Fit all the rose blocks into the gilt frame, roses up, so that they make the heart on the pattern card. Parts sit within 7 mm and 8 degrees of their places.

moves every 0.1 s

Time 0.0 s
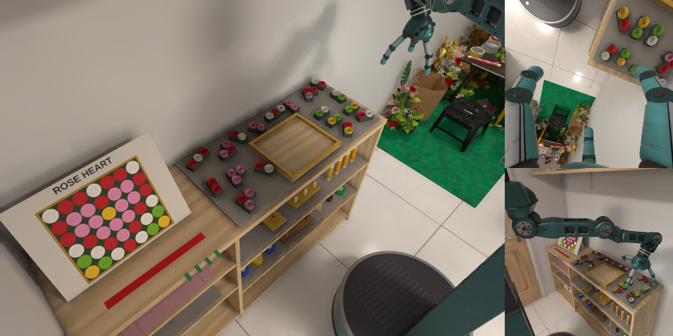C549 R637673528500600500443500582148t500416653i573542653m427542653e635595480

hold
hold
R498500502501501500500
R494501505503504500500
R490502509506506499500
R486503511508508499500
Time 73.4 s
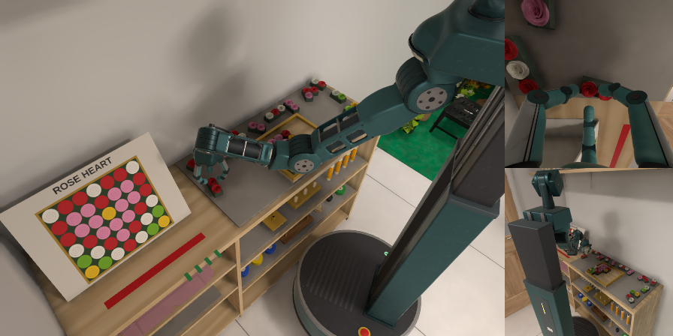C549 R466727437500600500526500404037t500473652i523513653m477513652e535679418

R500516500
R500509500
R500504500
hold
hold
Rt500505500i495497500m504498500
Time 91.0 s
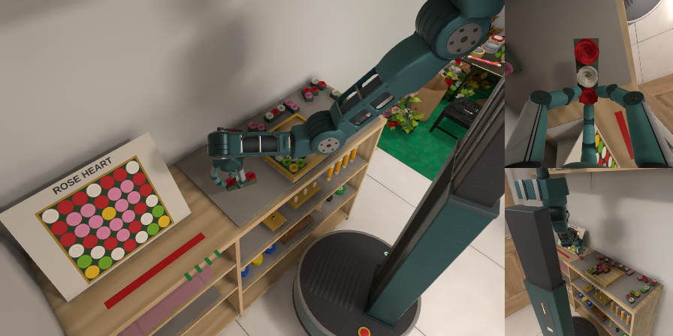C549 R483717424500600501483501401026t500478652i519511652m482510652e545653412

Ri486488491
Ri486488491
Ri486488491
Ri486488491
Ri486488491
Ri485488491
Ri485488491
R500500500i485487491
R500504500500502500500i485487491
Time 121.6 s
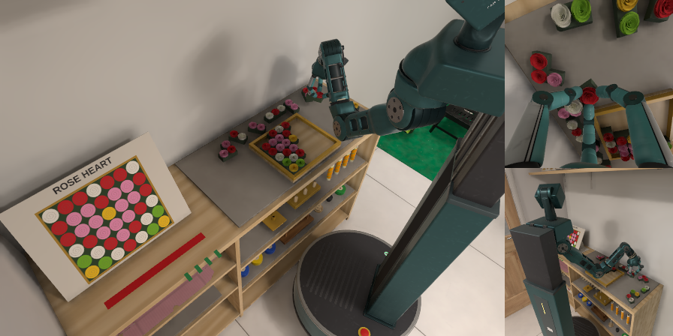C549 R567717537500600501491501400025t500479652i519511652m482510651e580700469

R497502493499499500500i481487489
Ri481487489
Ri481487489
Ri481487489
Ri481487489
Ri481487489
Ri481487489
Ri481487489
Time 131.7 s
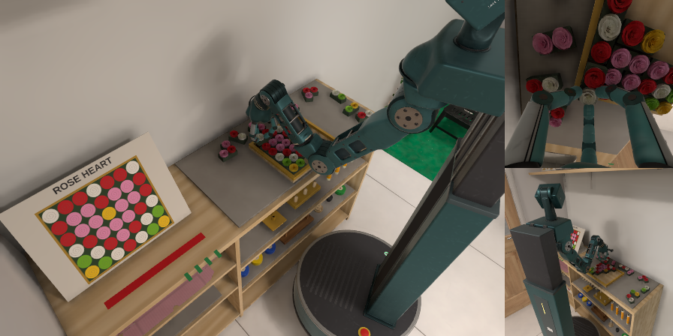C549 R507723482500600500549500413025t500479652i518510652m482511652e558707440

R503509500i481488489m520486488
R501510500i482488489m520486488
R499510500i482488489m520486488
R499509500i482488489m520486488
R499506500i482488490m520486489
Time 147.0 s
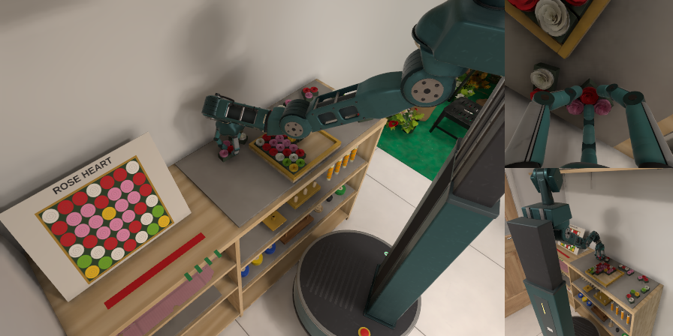C549 R481731476500600500442500419028t500479653i520512653m480511653e532666439

Rt500513494i484491491m515492492
Rt500518492i478487488m520488489
hold
R500501500t500516492i480488489
hold
R500497499
R500491499
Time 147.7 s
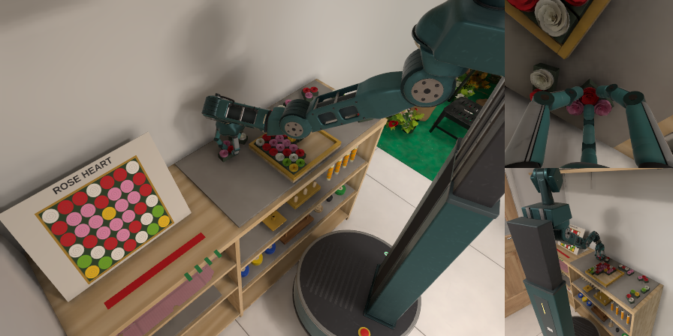C549 R481731476500600500442500419025t500481652i519511652m482511652e532666439

R499481500
R500474501
R502471501500500501500
R506472501501500503500
R512477502503499505500
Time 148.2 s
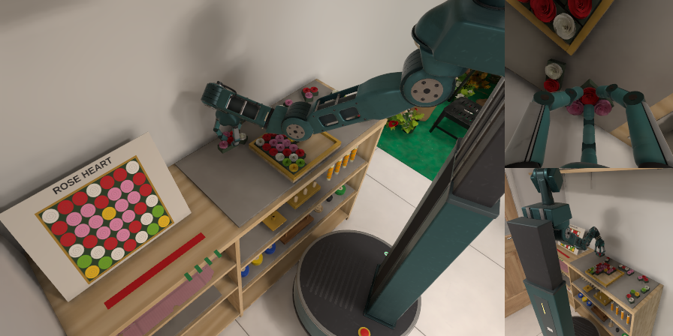C549 R481719476498600501442500419025t500481652i519511652m482511652e534668439

R520481504505498507500
R531484506506497510500
R540485508508497511500
R550488510507497507500
R556492512505496503500
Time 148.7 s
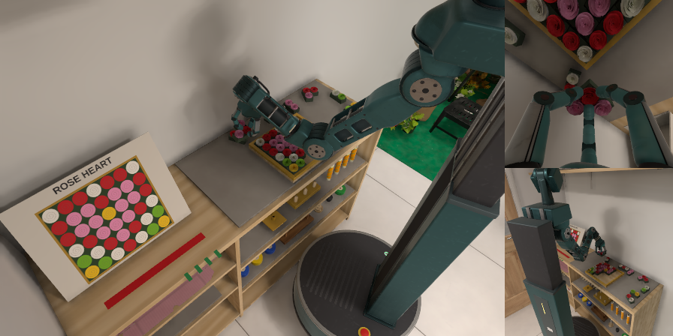C549 R498710480482598512446500416025t500481652i519511652m482511652e552685435

R558497513503497499500
R558501513502498496500
R558506514499499493500
R558509514496499492500
R557511514494500491500
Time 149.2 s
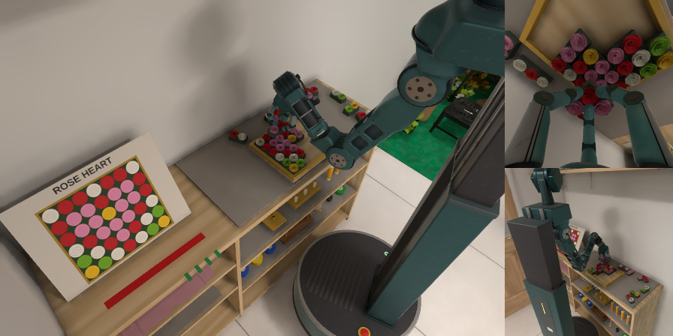C549 R529711487488599511449504414025t500481652i519511652m482511652e570694434

R556513513494501491500
R550513512494502493500
R542511510495502495500
R530508507496502496500
R518505504497502497500
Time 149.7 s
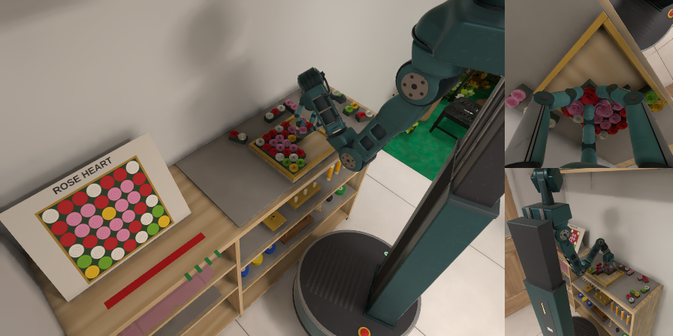C549 R553717492499600501447500415025t500481652i519511652m482511652e580696435

R508502502
hold
R500500500
Rt500515493m520490489
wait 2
R502503500500499500500
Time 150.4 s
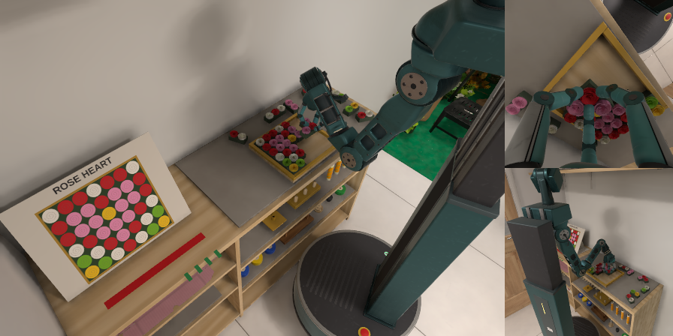C549 R555718493500600500446500416025t500481652i519511652m482511652e581696435

R503507500500498500500
R503511500500498500500
R501513501i480489489m520490489
R500514501i480489489m520490489
R499514500i480489489m520490489
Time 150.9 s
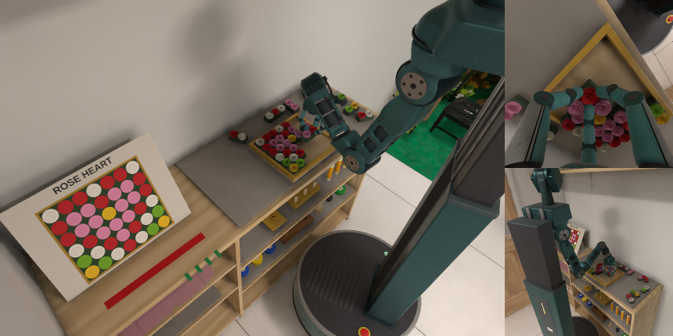C549 R556723493500600500448500414025t500481652i519511652m482511652e583697433

R498513500i480489489m520490489
R497510500i479489489m520490489
R498507500i479489489m520490489
R499505500i479489489m520490489
R500503500i480489489m520490489
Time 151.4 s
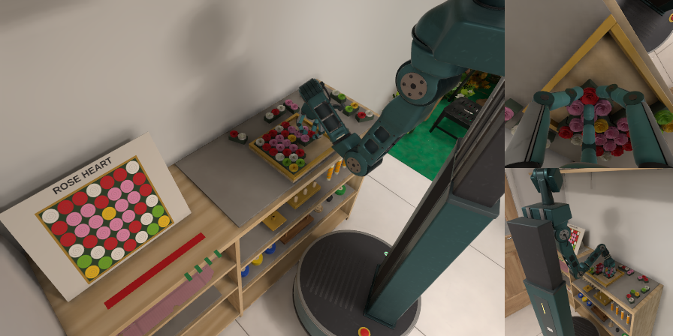C549 R555728493500600500448500414025t500481652i519511652m482511652e584698431

Ri479489489m520490489
Ri479489489m520490489
Ri479489489m520490489
Rt500511495i484492493m515493493
R500499500t500504499i494497498m505497498
Rt500499500i501500500m499500500
R500499500t500499500
Rt500498500i501501500m499501500
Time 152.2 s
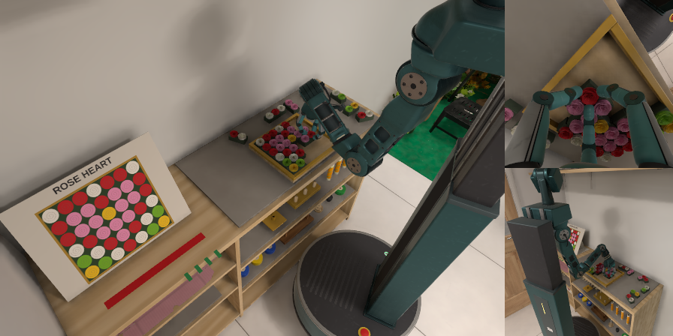C549 R555728493500600500448500414029t500479653i521512653m480511652e584698431

Rt500498499i502501499m498501499
R500498500t500497499
R500493500m497501500
R500487501t500498500m499501500
R500484506500499500500t500498501i500500501m499500501
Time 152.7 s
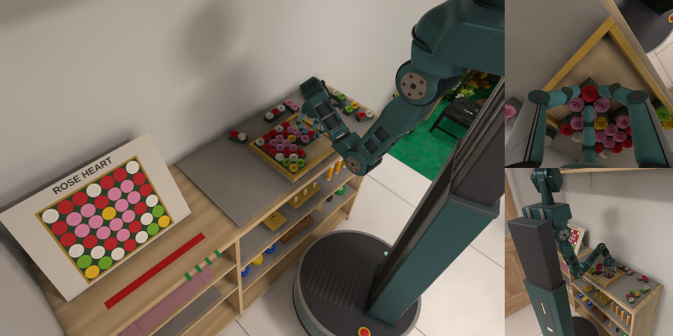C549 R555726493500600500448500414034t500475652i522513652m478513651e583697432

R500483513500498500500i500500501
R501486525500496500500
R502490538500495500500
R503494549500493500500
R503496556500491500500
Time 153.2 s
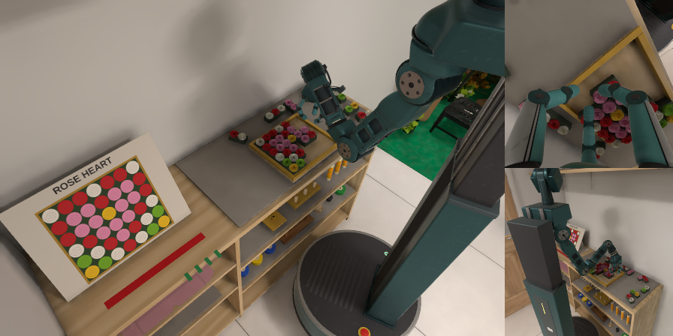C549 R556719508500600500455500411035t500474653i522513653m478513652e579693444

R503498560500489500500
R503499560501488501500
R503501560501488501500
R503502560501488500500
R502503560502488500500
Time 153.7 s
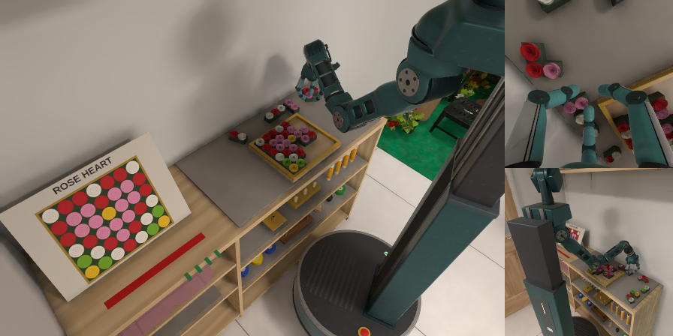C549 R557719540500600498475499403035t500474653i522513653m478513652e576682465

R502504558502487501500
R502504550501488501500
R502503540501491501500
R501502526502494500500
R500501514502497500500
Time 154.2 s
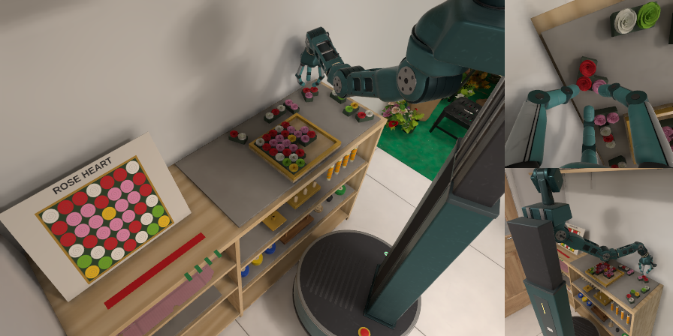C549 R559721563500600499492499400035t500474653i522513653m478513652e576664483

R499501505
hold
hold
hold
R500500500500499500500
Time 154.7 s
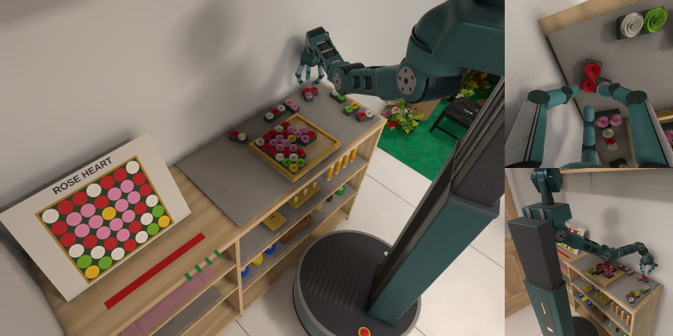C549 R558721565500600500493500400035t500474653i522513653m478513652e576663484

hold
hold
hold
R499509501
R499518501500499500500
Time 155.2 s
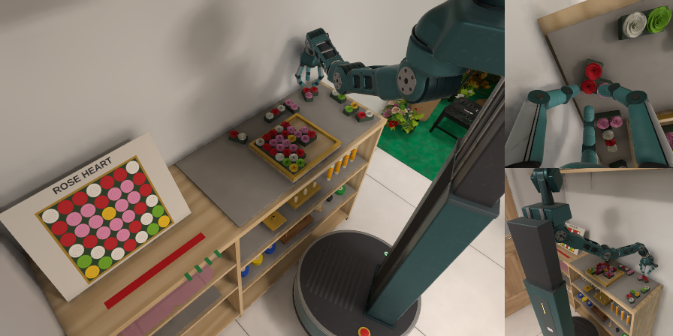C549 R558724565500600500494500400035t500474653i522513653m478513652e576663484

R499522500
R499520500
R500515500
R500509500
hold
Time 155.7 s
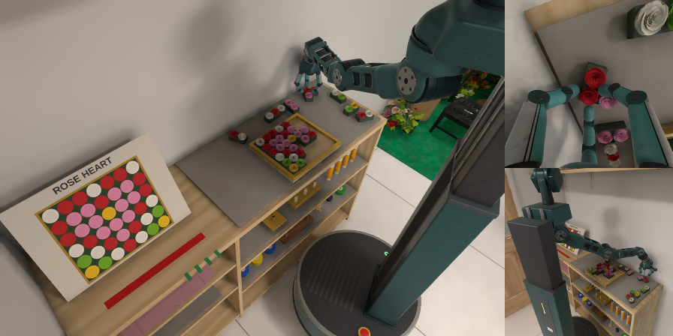C549 R558731565500600500495500400035t500474653i522513652m478513652e576660485

hold
Rt500503500i498499500m502499500
R500501500t500505500i496497500m504498500
Rt500505500
Rt500505500i495497500m504498500
Rt500501500i495497500m499500500
Rt500504498i495497498m504498498
Rt500511495i488493494m512493494
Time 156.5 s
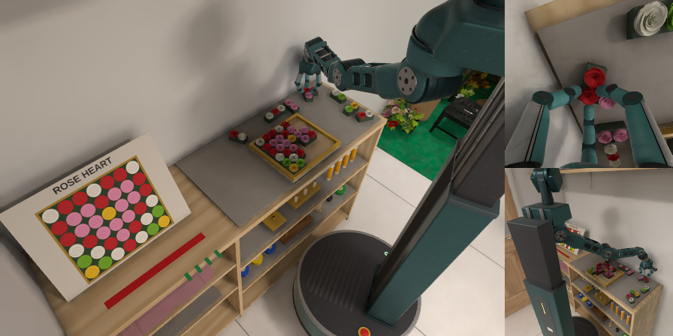C549 R558731565500600500495500400029t500478653i519511653m480512653e576660485

Rt500517492i481489489m520489489
Rt500515493i483490490m518490491
R499502500t500516492i481489489m519489490
Rt500517492
R500499500
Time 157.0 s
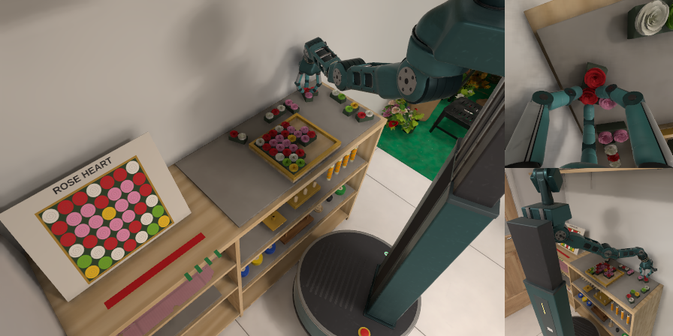C549 R558732565500600500495500400025t500479652i518510652m482511652e576660485

R500497500
hold
R500498500
hold
hold
R500499500
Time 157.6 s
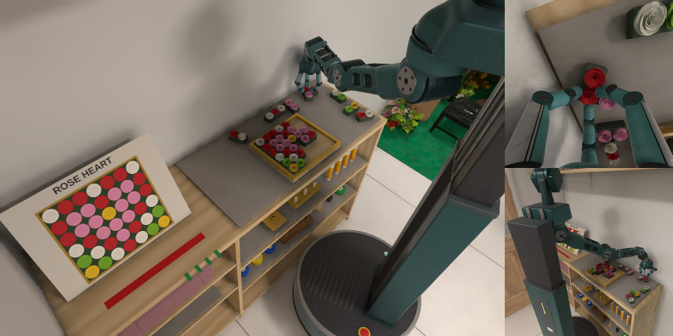C549 R558731565500600500495500400025t500479652i518510652m482511652e576661485

R500494500e500496500
R500486500e500488500
R500478500e500482500
R500474500e501481499
R500476499e501481499
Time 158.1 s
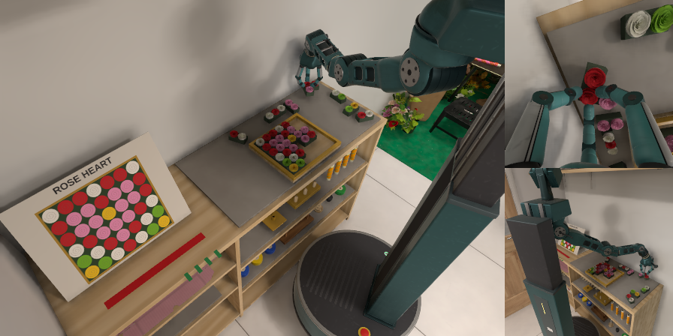C549 R558724565500600500495500400025t500479652i518510652m482511652e576655485

R500479499e500480500
R500484500e500477501
R500491500e500482502
hold
hold
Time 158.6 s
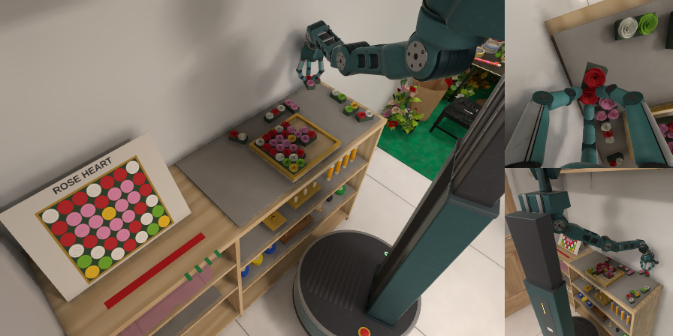C549 R558716565500600500495500400025t500479652i518510652m482511652e576646485

hold
hold
R499499496500502500500
R498498489500506500500
R495497474500514500500
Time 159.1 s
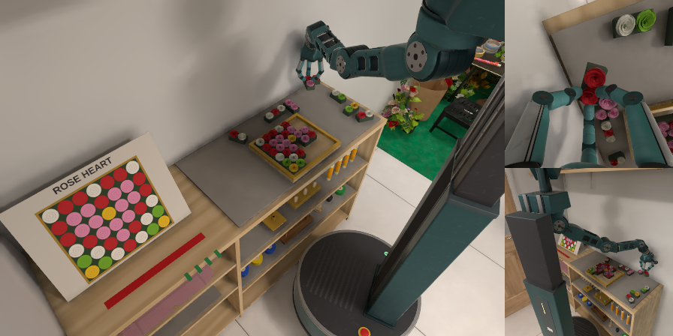C549 R558716563500600500491500400025t500479652i518510652m482511652e576649483

R493495459500523500500
R491496445500531500500
R490497437500536500500
R490501433499537500500
R490505434499537499500
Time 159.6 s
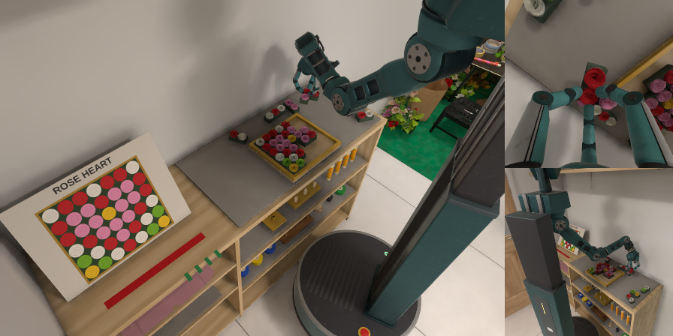C549 R553714535499600501441500419025t500479652i518510652m482511652e573668462

R490508439499533499500m519488489
R491509448499528499500m519488489
R494507463498520500500m519488490
R496505477498512500500
R498502489
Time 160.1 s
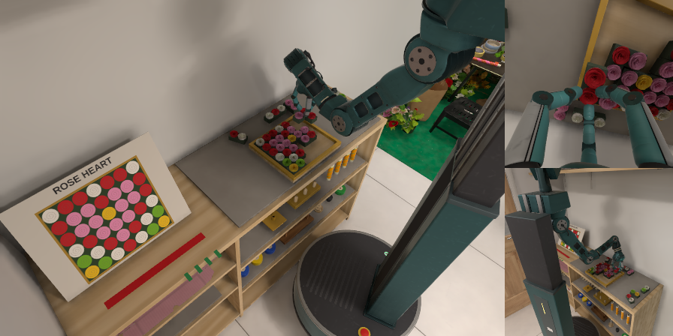C549 R550717512500600501413500451025t500479652i518510652m482511652e572674450

R500501497499502500500m518488489
R500500500m518488489
R500500500499500500500m518488489
Rm518488490
Rm518488490
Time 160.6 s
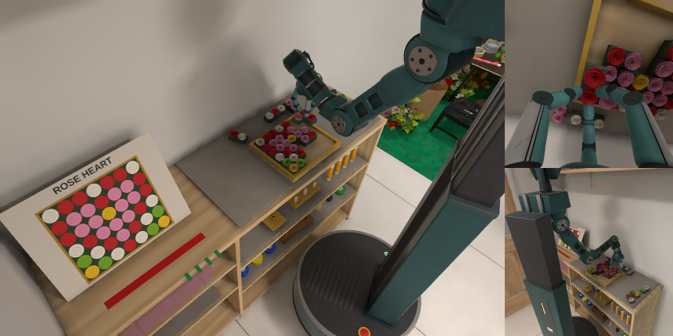C549 R550718511500600500412500453025t500479652i518510652m482511652e572674450

Rm518488490
Rm518488490
Rm518488490
R501503501500499500500m518488490
R501506503m518488490
R501510502500499500500m518488490
R501511501i481488489m518488490
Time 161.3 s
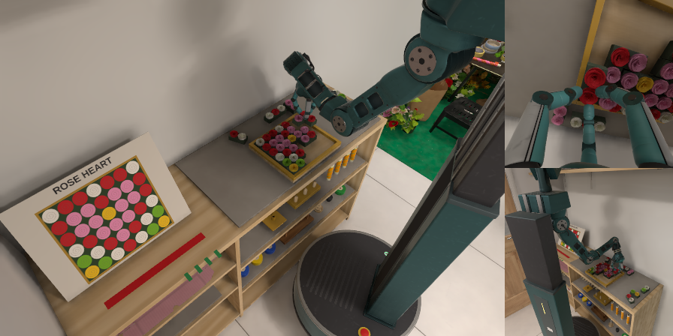C549 R550721512500600500412500452025t500479652i518510652m482511652e572674450

R499511498m518488490
R498510497m518488490
R498510497m518488490
R500510499m518488490
R501510499m518488490
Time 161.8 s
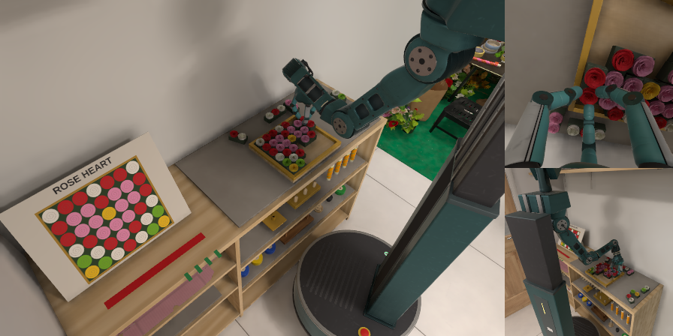C549 R550726511500600500412500452025t500479652i518510652m482511652e573675449

R502508500m518488490
R501506500m518488490
R501504500m518488490
Rm518488490
Rm518487490
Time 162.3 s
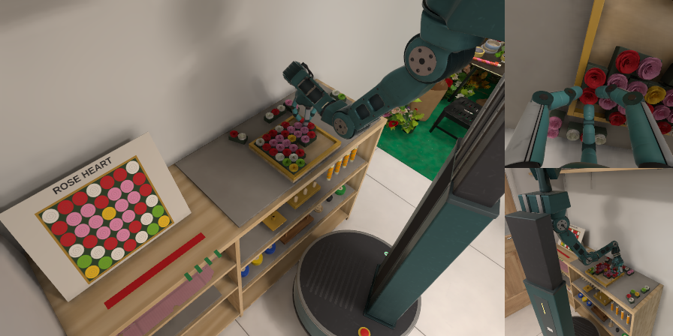C549 R550729511500600500412500452025t500479652i518510652m482511652e573675449

Rm518487490
Rm518487489
Rt500513495i485491493m514490493
R500499500t500504498i495497498m505497498
Rt500499500i501500500m499500500
R500499500t500499500
Rt500499500i501501500m499501500
Rt500498500i502501500m498501500
R500498500m498501500
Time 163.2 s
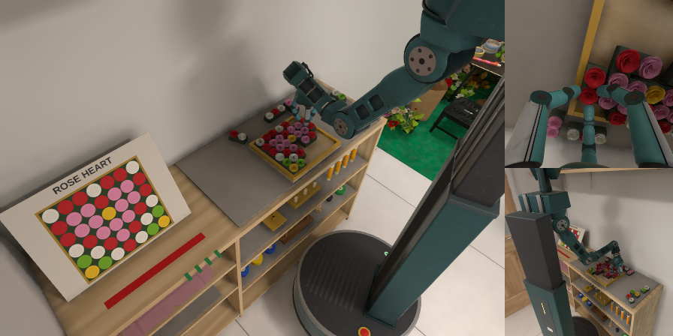C549 R550728511500600500412500452031t500476653i521512653m479512652e573675449

R500493500t500498499i502501499
R500487501500499500500
R498483506500497499500t500499500i501501500
R496482515500493500500
R492484529500487500500m499500500
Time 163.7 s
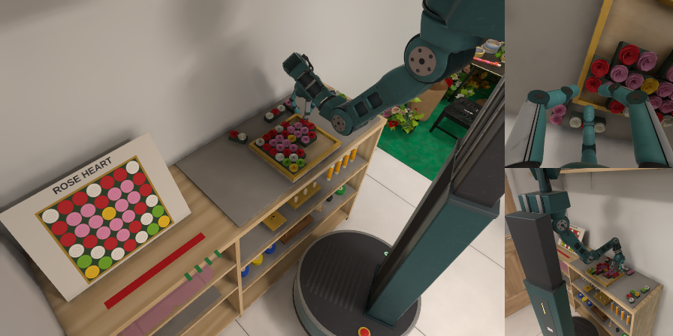C549 R549721515500600500416500445035t500474652i522513652m478513652e572674451

R490490542500481500500
R488498547500478500500
R489504545501479500500
R492505534501484500500
R495504521501490501500
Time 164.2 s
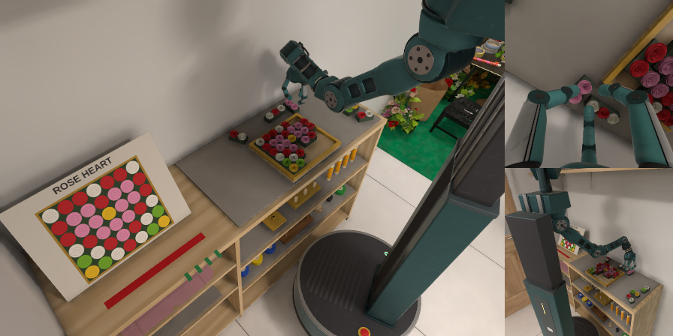C549 R544721536501600499439500421035t500474652i522513652m478513652e567664465

R498502509501495501500
R499501502
hold
hold
hold
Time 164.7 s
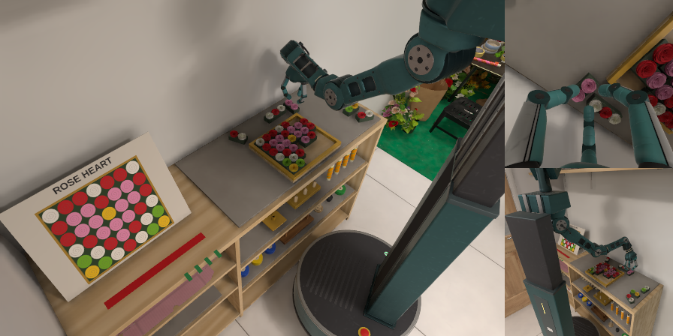C549 R543721537500600500441500419035t500474652i522513652m478513652e567663466

R499509501
R499518501
R499522500
R499520500
R499515500
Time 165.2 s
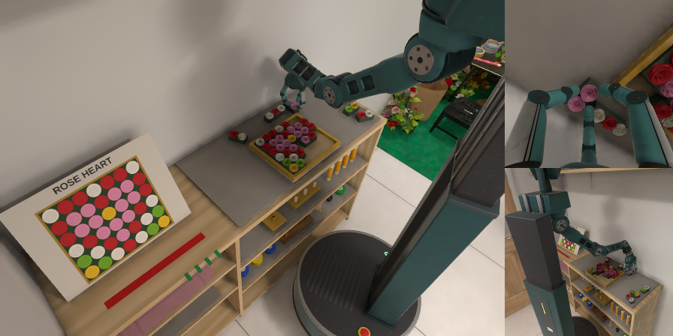C549 R543730537500600500441500419035t500474652i522513652m478513652e566662467

R500509500
hold
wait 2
Rt500503500i498499500m502499500
Rt500505500i496498500m504498500
Rt500505500
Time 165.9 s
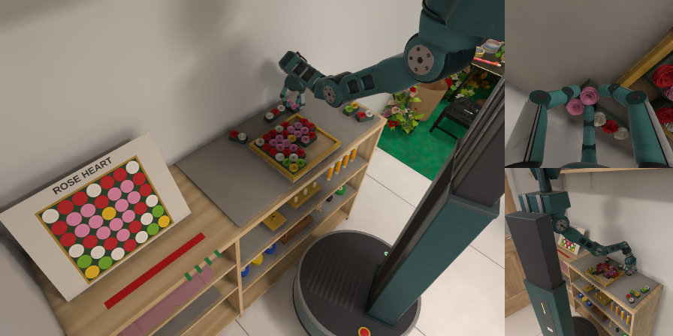C549 R543732537500600500441500419032t500477652i521512652m479512652e566661467

Rt500505500i496498500m504498500
Rt500501500i499500500m501500500
R500501500t500507497i492495496m508495496
Rt500513494i484491492m515491492
Rt500517491i479488488m521488488
Rt500516492m520489489
R500501500i481489489
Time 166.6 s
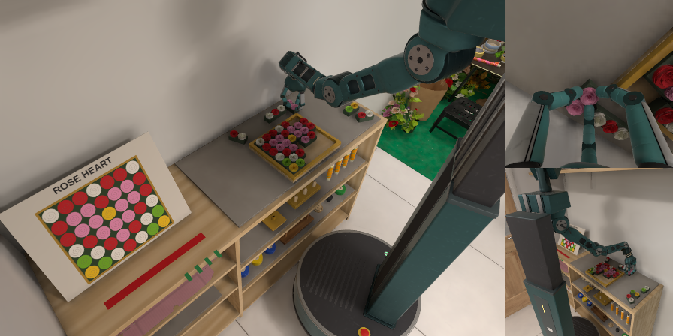C549 R543732537500600500441500419025t500480652i518511652m481511652e566661467

hold
R500497500m519489490
R500491500
R500481500
R500474498
R500472493
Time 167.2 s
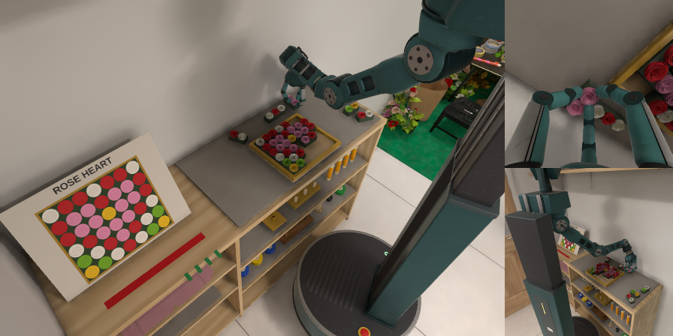C549 R543725537500600501441500420025t500480652i518511652m481511652e567662466

R501473486
R502479473
R503485461
R505491449
R505495442
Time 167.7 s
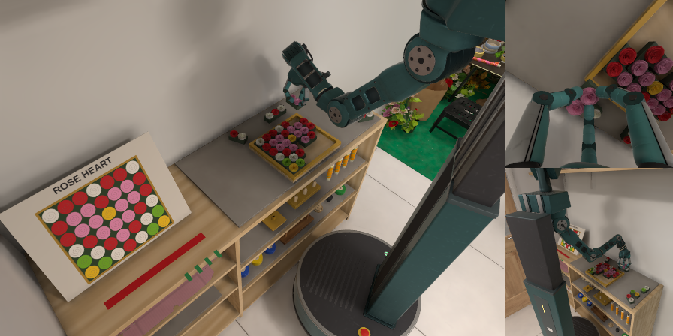C549 R544715521499600501441501419025t500480652i518511652m481511652e571672454

R506499439
R506501438499499499500
R505504438499498499500
R505506440499497500500
R505507446499496500500
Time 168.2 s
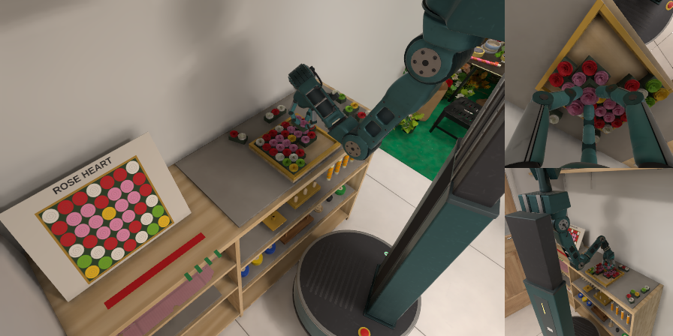C549 R547715490500600501443501418025t500480652i518511652m481511652e581682431

R504507455499496500500
R502506469499497500500
R502504481
R501502492
hold
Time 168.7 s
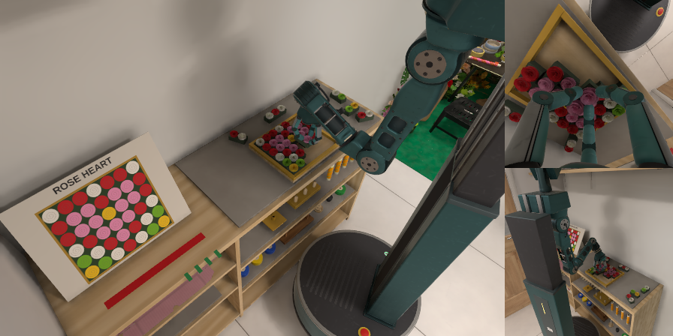C549 R549718475500600501447501416025t500480652i518511652m481511652e588685422

hold
hold
hold
R500501499500497500500
R501502499500494500500
R501503499500494500500
